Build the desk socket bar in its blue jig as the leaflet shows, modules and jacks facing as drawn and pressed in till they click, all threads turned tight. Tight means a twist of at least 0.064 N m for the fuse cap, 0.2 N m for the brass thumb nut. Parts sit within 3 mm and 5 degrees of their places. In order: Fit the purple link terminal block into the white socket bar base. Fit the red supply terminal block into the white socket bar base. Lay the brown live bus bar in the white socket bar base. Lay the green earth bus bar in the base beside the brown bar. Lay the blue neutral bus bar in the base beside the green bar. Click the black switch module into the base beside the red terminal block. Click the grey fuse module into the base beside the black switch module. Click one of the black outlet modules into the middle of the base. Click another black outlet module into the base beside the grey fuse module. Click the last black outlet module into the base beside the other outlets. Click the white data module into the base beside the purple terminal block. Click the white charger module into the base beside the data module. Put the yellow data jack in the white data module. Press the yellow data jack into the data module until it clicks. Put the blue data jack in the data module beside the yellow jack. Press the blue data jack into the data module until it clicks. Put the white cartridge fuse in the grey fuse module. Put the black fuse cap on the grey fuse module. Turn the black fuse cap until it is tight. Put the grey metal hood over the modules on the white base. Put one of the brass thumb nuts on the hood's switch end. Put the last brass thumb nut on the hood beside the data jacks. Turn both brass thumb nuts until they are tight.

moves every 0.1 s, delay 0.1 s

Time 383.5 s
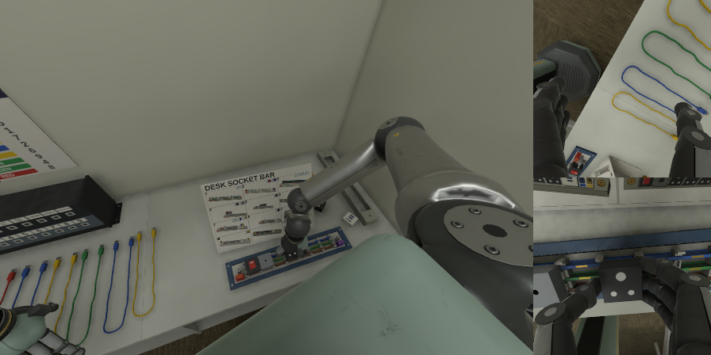C549 R521696323502600502595498530043t500469644i523529647m500529646r477530646e574574342 L369655260500600500429500571126t500576645i523426647m500426647r477426647e356548196 E470550

R501502499
R501505499
R501508499
R501510499
hold
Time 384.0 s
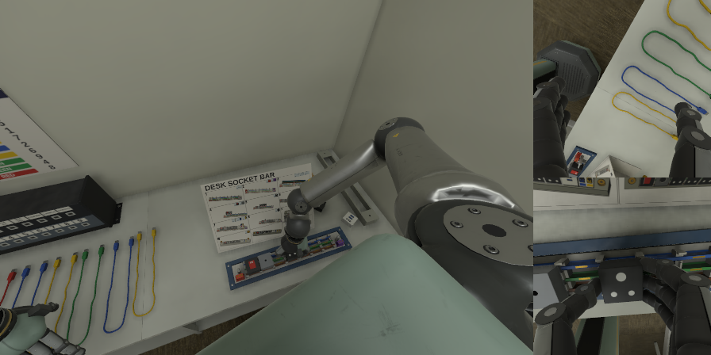C549 R521697324502600503595498530043t500469644i523530647m500530646r477530646e573575343 L369655260500600500429500571126t500576645i523426647m500426647r477426647e356548197 E470550

R501509500
hold
hold
R502502500t500514497i500492499m500492499r500492499
R502497500t500500501i500499500m500499500r500499500
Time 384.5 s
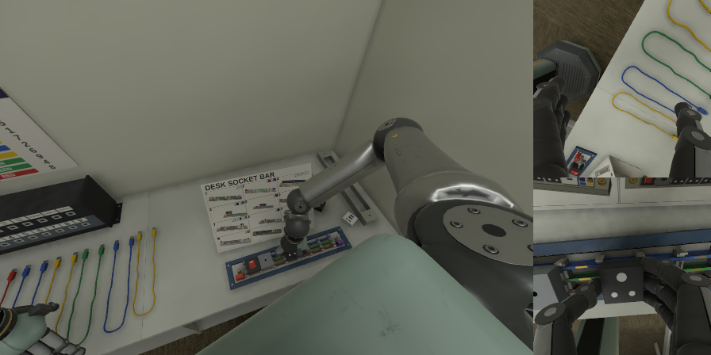C549 R521697324502600503595497530043t500470644i523530647m500530646r477530646e573575343 L369655260500600500429500571126t500576645i523426647m500426647r477426647e356548197 E470550

R501496500t500499500i500501500m500501500r500501500
R501496499
Ri500501500m500501500r500501500
Rt500500499i500501500m500501500r500501500
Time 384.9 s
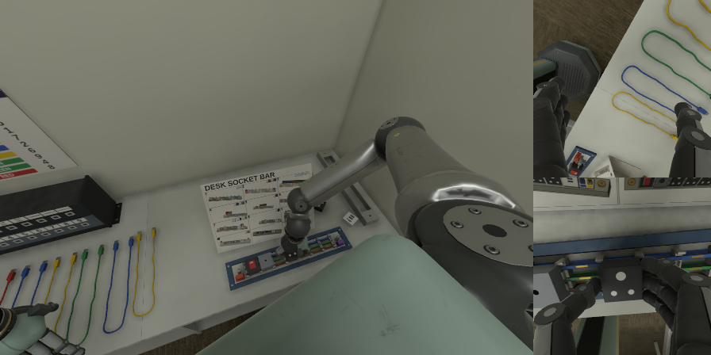C549 R521695323502600502595498530047t500467645i523531647m500532646r477532646e574574342 L369655259500600500429500571126t500576645i523426647m500426647r477426647e356548195 E470550

Rt500496500i500505500m500505500r500505500
Rt500493500i500506500m500506500r500506500
hold
Rt500496500
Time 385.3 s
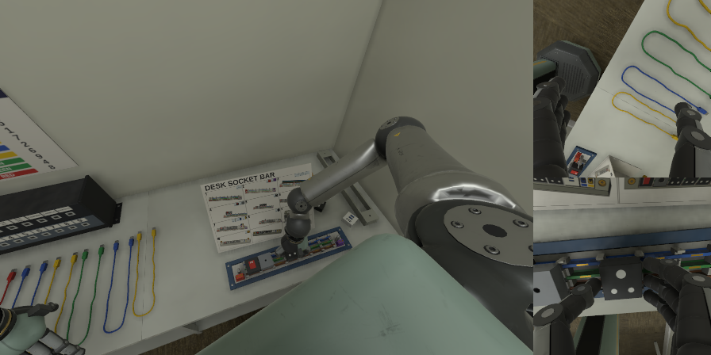C549 R521695323502600502595498530057t500462644i523536647m500537646r477537646e574574342 L369655260500600500429500571126t500576645i523426647m500426647r477426647e356548196 E470550

R501500500
hold
R501500500
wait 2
R502488500t500498500i500502499m500502500r500502500
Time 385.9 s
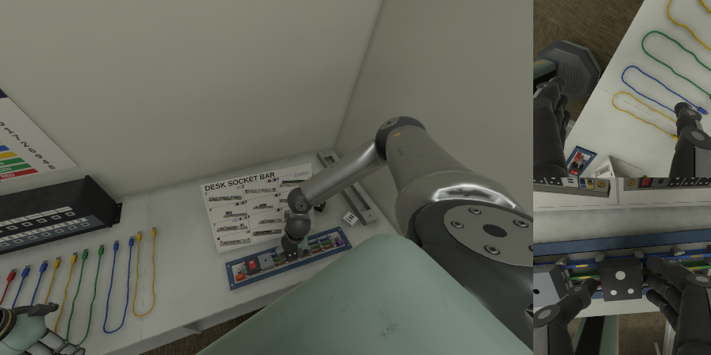C549 R521695323502600502595498530059t500461644i523537647m500538646r477538646e574574342 L369655260500600500429500571126t500576645i523426647m500426647r477426647e356548196 E470550

R505476503t500495500i500506499m500505500r500505500
R517473515t500494500i500506500m500506500r500505500e522477497
R531476528r500504500e534473491
R540478537
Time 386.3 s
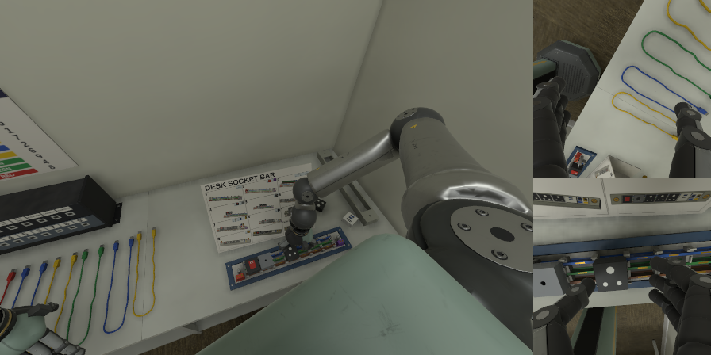C549 R528685330502600503595498530069t500456644i523543647m500543646r477542646e584565340 L370655260500600500429500571126t500576645i523426647m500426647r477426647e357548196 E470550

R544480540m500501500
R545480541
R544480541
R544480541
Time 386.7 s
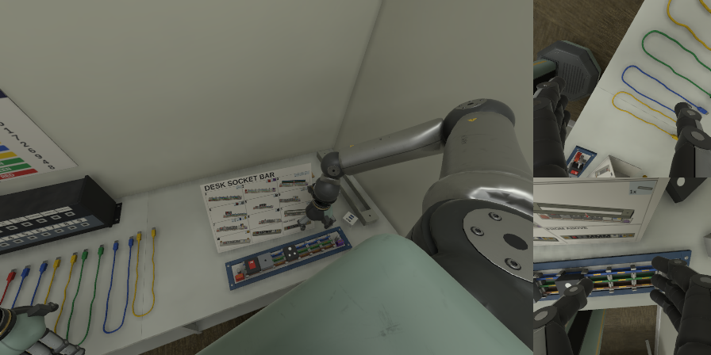C549 R547676348501600502595498530071t500455644i523543647m500543646r477543646e602557329 L369655260500600500429500571126t500576645i523426647m500426647r477426647e356548196 E470550

R543481542500499500500
R541485545
R536492549
R527503554500500500500e482499518
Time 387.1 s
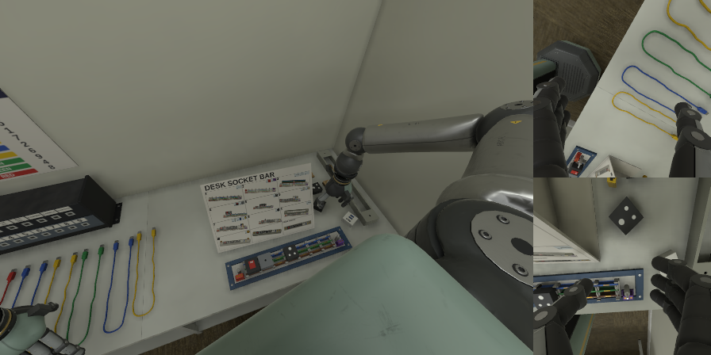C549 R567670371501600502595499530071t500455644i523543647m500543646r477543646e607555324 L369655260500600500429500571126t500576645i523426647m500426647r477426647e356548196 E470550

R516513558499499500500
R499523556
R487531551500499500500
R479532547500498500500
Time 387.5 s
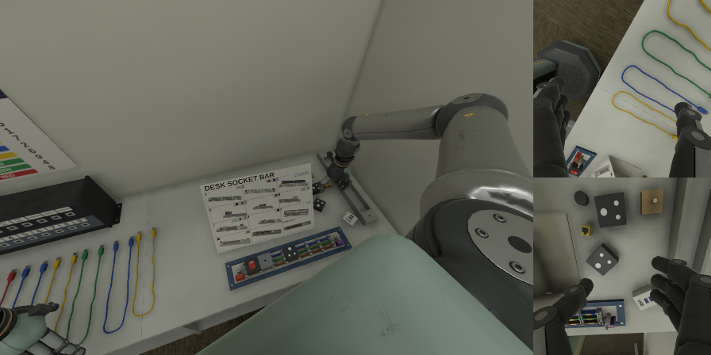C549 R566681394500600500595500532071t500455644i523543647m500543646r477543646e589560338 L369655260500600500429500571126t500576645i523426647m500426647r477426647e356548196 E470550

R479531541
R484527527501499500500
R492521513
R498512504
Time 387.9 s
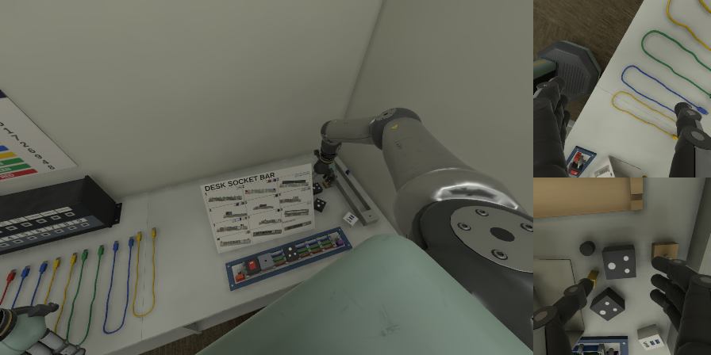C549 R560691405500600499594500534071t500455644i523543647m500543646r477543646e568573344 L370655259500600500429500571126t500576645i523426647m500426647r477426647e357548195 E470550

hold
hold
R500499499
R500500499500500500500t500502500i500498500m500498500r500498500
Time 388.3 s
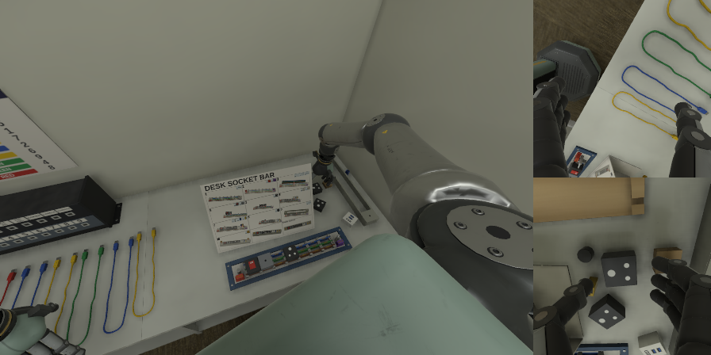C549 R560693405500600500594500534071t500455644i523543647m500543646r477543646e566574344 L369655259500600500429500571126t500576645i523426647m500426647r477426647e356548196 E470550

R500505499t500506500i500495500m500495500r500495500
R500510498500499500500
R499512497i500495500m500495500r500495500
R499512498t500505500i500495500m500495500r500495500
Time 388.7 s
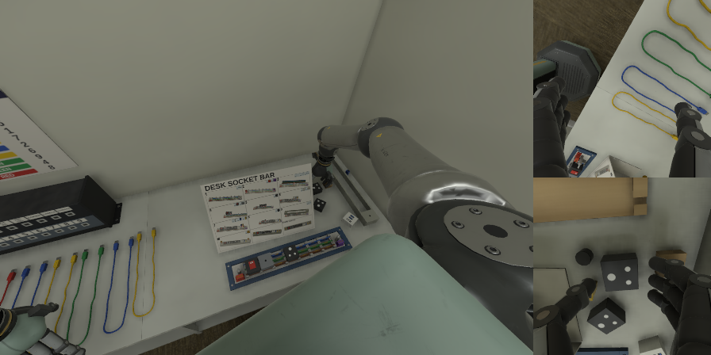C549 R560697405500600500594500535062t500460644i523539647m500539646r477538646e563578344 L370655259500600500429500571126t500576645i523426647m500426647r477426647e356548195 E470550

R500511499t500505500i500495500m500495500r500495500
R501510498t500505500i500495500m500495500r500495500
R501505499t500505500i500495500m500495500r500495500
Rt500504500i500495500m500495500r500495500
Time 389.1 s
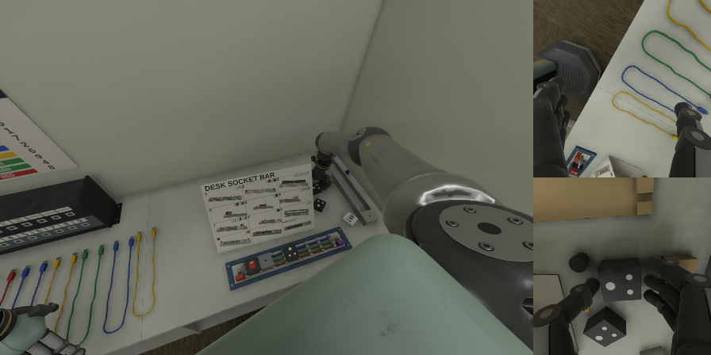C549 R560701405500600500594500535052t500464644i523534647m500534646r477533646e559582343 L370655259500600500429500571126t500576645i523426647m500426647r477426647e356548195 E470550

Rt500504500i500495500m500495500r500495500
Rt500504500i500495500m500495500r500495500
Rt500499500i500495500m500495500r500500501
Rt500505500i500498500m500498500r500498500
Rt500516496i500493498m500494498r500493498
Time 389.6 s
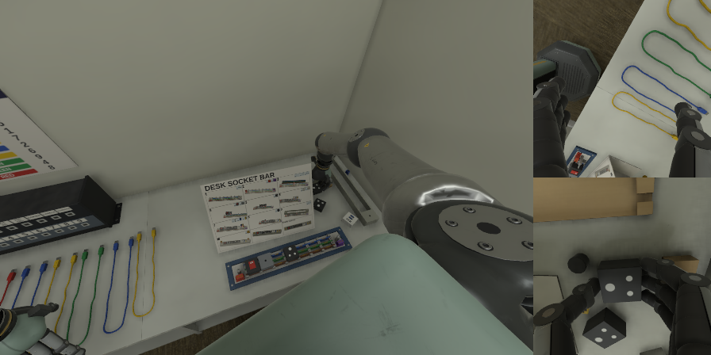C549 R560701405500600500594500535046t500465645i523529647m500529647r477530647e559582343 L369655259500600500429500571126t500576645i523426647m500426647r477426647e356548195 E470550

Rt500526492i500489496m500489497r500487496
Rt500528491i500487496m500487496r500486496
Ri500485496m500486496r500485496
R500498497m500486497
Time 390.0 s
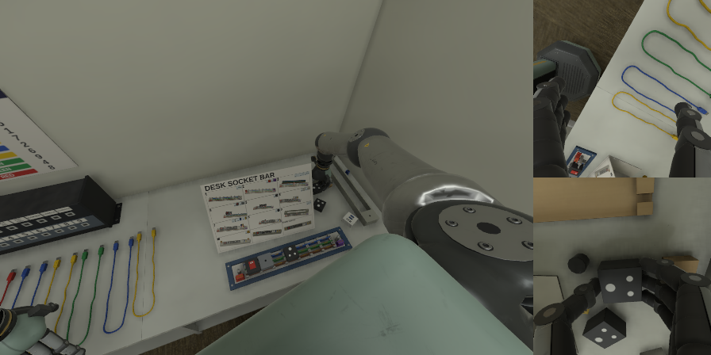C549 R560701405500600500594500535043t500468644i523529646m500529646r477529646e559582343 L369655259500600500429500571126t500576645i523426647m500426647r477426647e356548195 E470550

hold
hold
hold
R500487498
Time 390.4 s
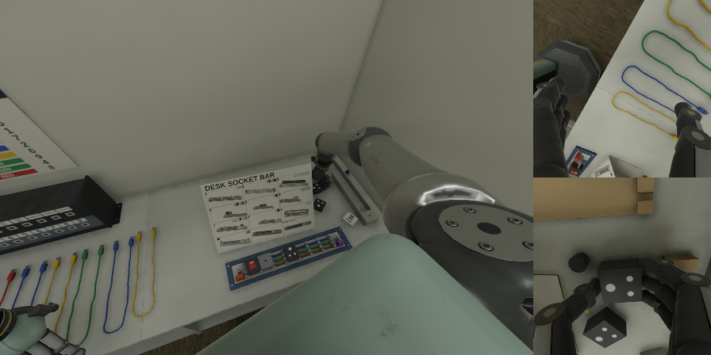C549 R560701405500600500594500535043t500468644i523529646m500529646r477529646e560582343 L369655259500600500429500571126t500576645i523426647m500426647r477426647e356548195 E470550

R501475496500502500500
R505468486500510500500
R509466473500519500500e549462495
R513466460500529500500
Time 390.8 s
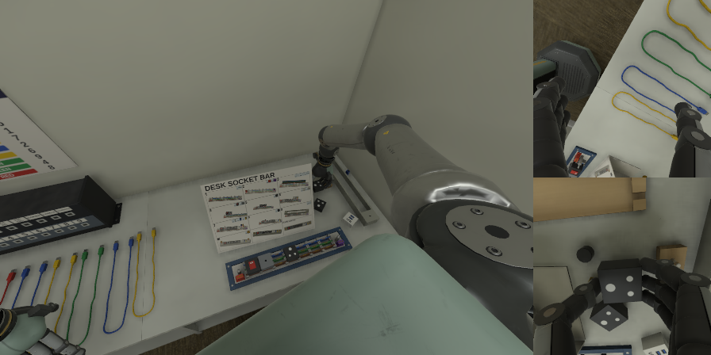C549 R561691401500600500597500525043t500468644i523529646m500529646r477529646e577567342 L370655259500600500429500571126t500576645i523426647m500426647r477426647e356548195 E470550

R515468450500537500500
R514471447500540500500
R511474447500540501500
R503478448499539501500
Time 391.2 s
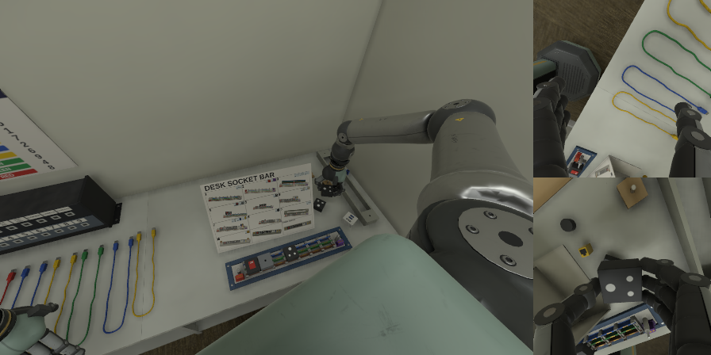C549 R567676378500600502593500463043t500468644i523529646m500529646r477529646e601558329 L369655259500600500429500571126t500576645i523426647m500426647r477426647e356548196 E470550

R493482450499536500500
R479488451499526500500
R468494451499516500500
R459499455499510500500
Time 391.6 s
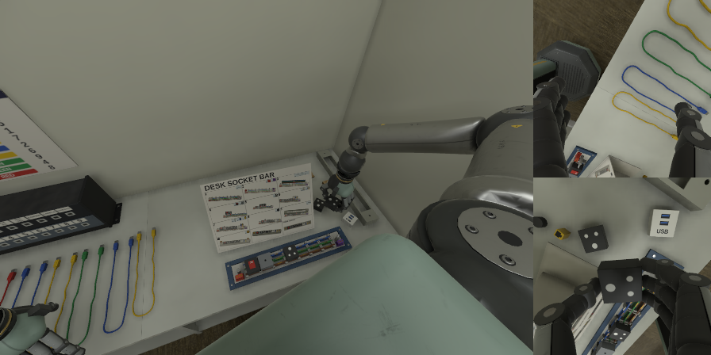C549 R561671360500600501573500431043t500468644i523529646m500529646r477529646e609556322 L369655260500600500429500571126t500576645i523426647m500426647r477426647e356548196 E470550

R453503459500509500500e482506518
R451505460500509500500e473508524
R451505460499509500500e467510527
R452505460499508500500
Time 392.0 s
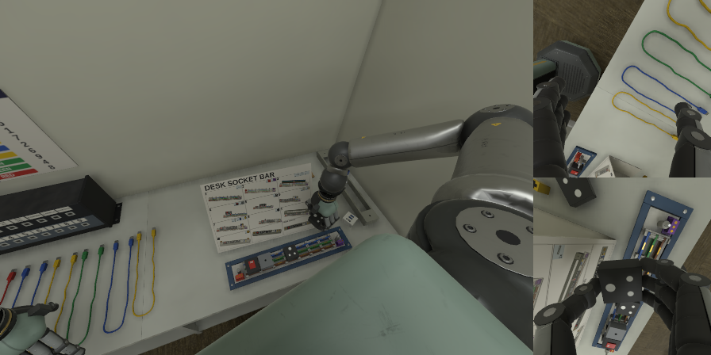C549 R540672342501600501562500422043t500468644i523529646m500529646r477529646e599560331 L369655260500600500429500571126t500576645i523426647m500426647r477426647e356548196 E470550

R453505461500509500500
R453507462500511500500
R454512465499513500500
R461519472499518501500
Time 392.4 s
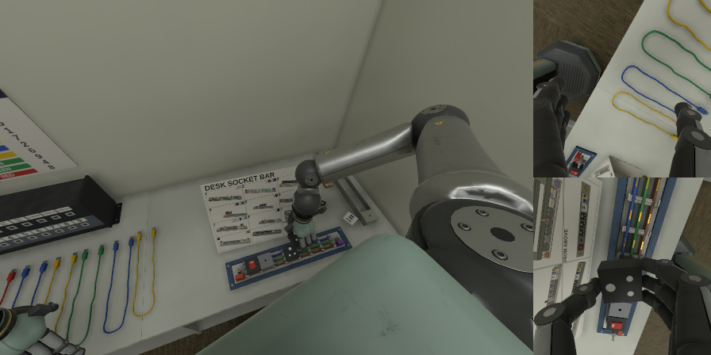C549 R519676326501600501550500413043t500468644i523529646m500529646r477529646e578569342 L369655260500600500429500571126t500576645i523426647m500426647r477426647e356548196 E470550

R472524482500519500500
R483524490500513500500e474518503
R494519496e487510500
R500511499
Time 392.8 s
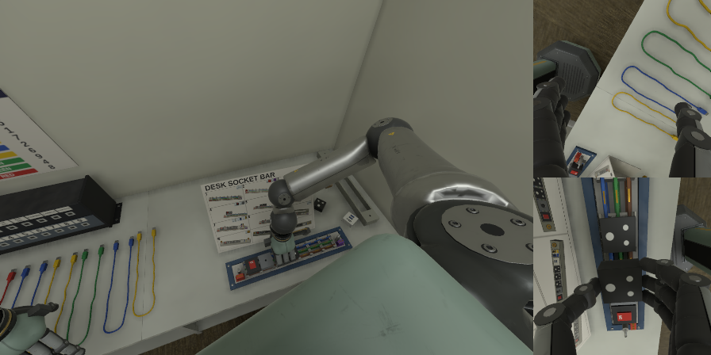C549 R509687319502600500530499405043t500468644i523529646m500529646r477529646e567577343 L370655260500600500429500571126t500576645i523426647m500426647r477426647e357548196 E470550

hold
hold
hold
hold
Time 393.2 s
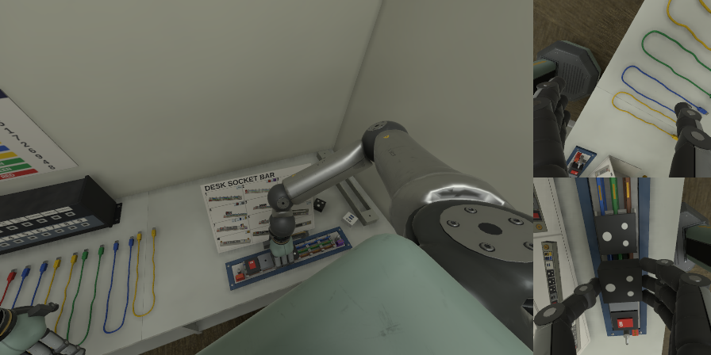C549 R508688319501600500530499405043t500468644i523529646m500529646r477529646e567578343 L369655260500600500429500571126t500576645i523426647m500426647r477426647e356548196 E470550

hold
R501500500
hold
hold
R501499500501500500500
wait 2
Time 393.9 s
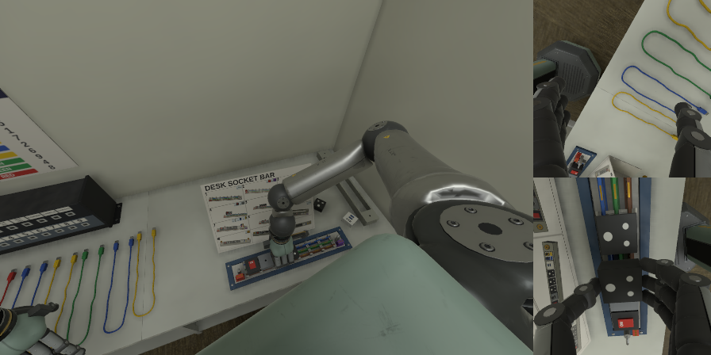C549 R508688319501600500530500405043t500468644i523529646m500529646r477529646e567578343 L369655260500600500429500571126t500576645i523426647m500426647r477426647e356548196 E470550

R502503499499500502500
R502506499498500504500
R502510500
R502513500
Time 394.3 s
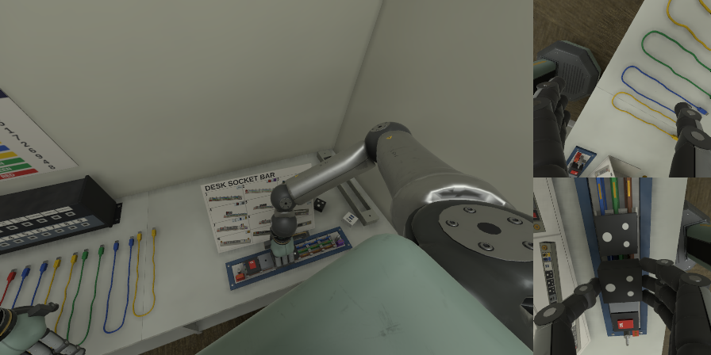C549 R509690319498600499530499405043t500468644i523529646m500529646r477529646e570579342 L370655260500600500429500571126t500576645i523426647m500426647r477426647e356548196 E470550

R501512499
R500510499
R500507500
R501506500
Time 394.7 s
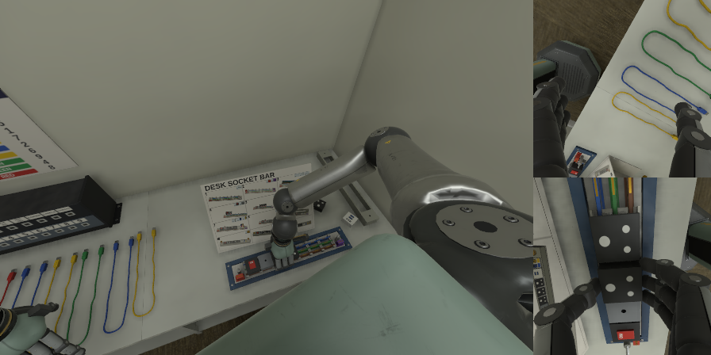C549 R509695319498600499530499405043t500468644i523529646m500529646r477529646e569581341 L370655260500600500429500571126t500576645i523426647m500426647r477426647e356548196 E470550

R501503499m500485496r500486497
hold
hold
R501503499
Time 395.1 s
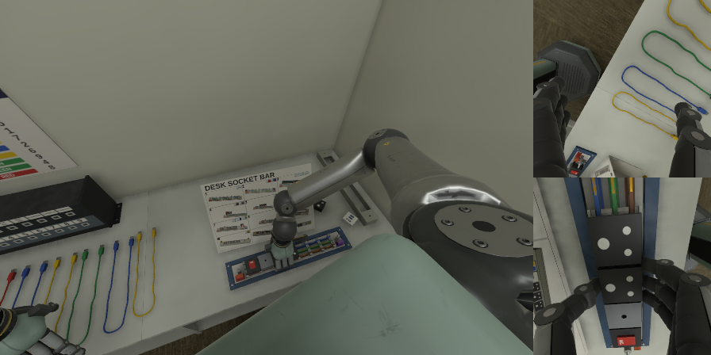C549 R509696319498600499530499405043t500468644i523529646m500529646r477529646e569582341 L369655260500600500429500571126t500576645i523426647m500426647r477426647e356548196 E470550

R501506499
R501508499
R501511500
R501510499
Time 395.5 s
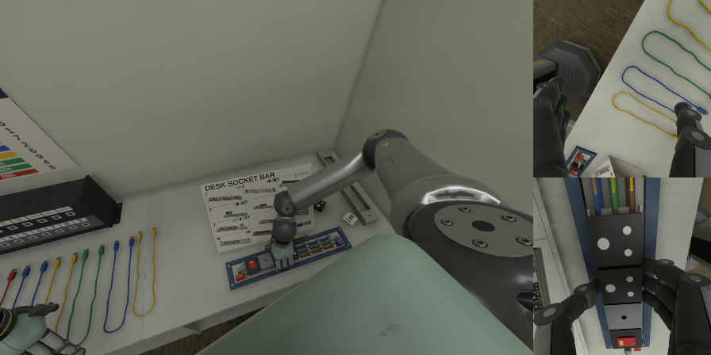C549 R509697320498600499530500405043t500468644i523529646m500529646r477529646e569582342 L369655260500600500429500571126t500576645i523426647m500426647r477426647e356548197 E470550

hold
R501510499
hold
R501509499t500520495i500489498m500489498r500489498
R501503499t500507499i500496500m500496500r500496500
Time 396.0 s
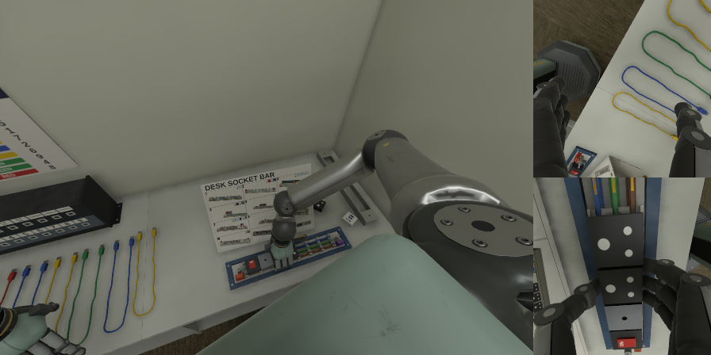C549 R509697320498600499530500405043t500468644i523529646m500529646r477529646e568582342 L369655260500600500429500571126t500576645i523426647m500426647r477426647e356548197 E470550

R501498499t500499500i500500501m500500501r500500501
R501497499i500501500m500501500r500501500
R501497499
Rt500500499i500501499m500501499r500501499
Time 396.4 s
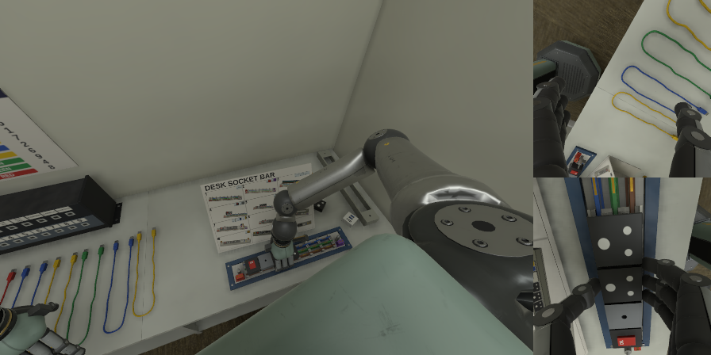C549 R509696319498600499530499405047t500466644i523531646m500531646r477531647e569582341 L370655259500600500429500571126t500576645i523426647m500426647r477426647e356548196 E470550

Rt500498499i500503499m500503499r500503499
Rt500494500i500507500m500507500r500507500
Rt500493501
hold
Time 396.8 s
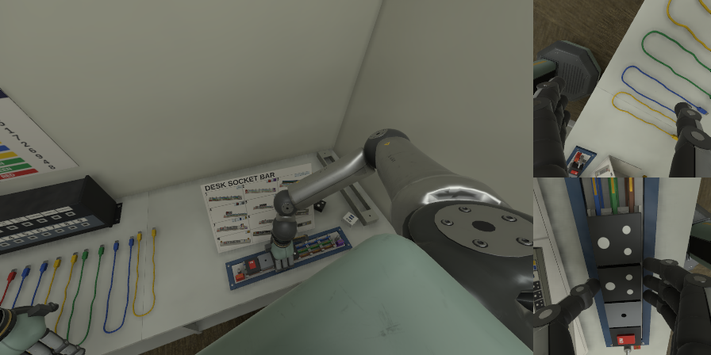C549 R509696319498600499530500405056t500462644i523536646m500536646r477536647e569582341 L369655260500600500429500571126t500576645i523426647m500426647r477426647e356548196 E470550

Rt500499501i500501500m500501500r500501500
R501492500t500498500i500504500m500503500r500503500
R502481500t500495500i500507500m500507500r500507500
R514476508500505500500t500493500i500509500m500509500r500508500
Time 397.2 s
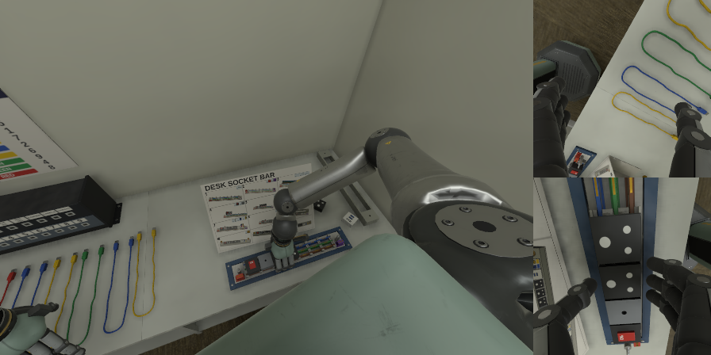C549 R510691319498600499530500404065t500458645i523541646m500541646r477541647e571580341 L370655260500600500429500571126t500576645i523426647m500426647r477426647e356548196 E470550

R529477520500512500500e533477496
R541480529500517500500e543474490
R547484532500519500500i500501500r500502500e546476484
R550485534500520499500
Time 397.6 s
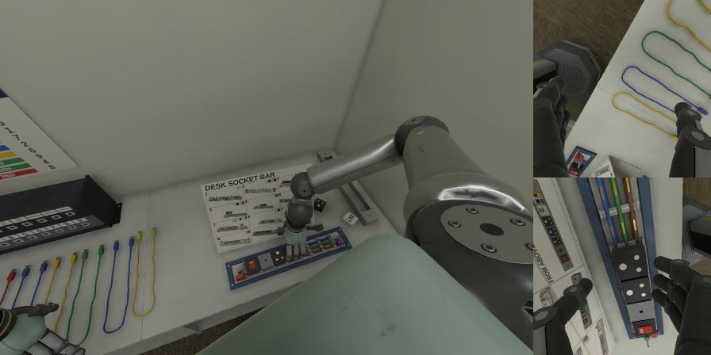C549 R525683330498600499508500400075t500453645i523546646m500546646r477545647e588569337 L369655260500600500429500571126t500576645i523426647m500426647r477426647e356548196 E470550

R550485535500520499500
R549484535500520499500
R548484534500520499500
R548485534500520499500
